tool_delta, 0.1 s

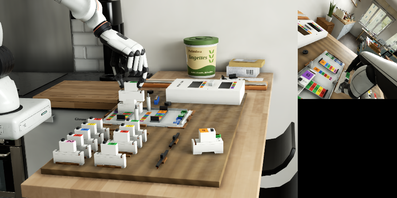R -77 375 1671, 1 100 0, 97 -1 -26, 22, tips 22 37 176, 22 97 178, 9 64 89, -15 61 80, -32 59 72. Base. Camera 544, -1 25 97, 100 4 0

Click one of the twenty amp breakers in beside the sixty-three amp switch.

R554475497501501500485t502520495i502479494m500500500r500500500l501500500 B500500500
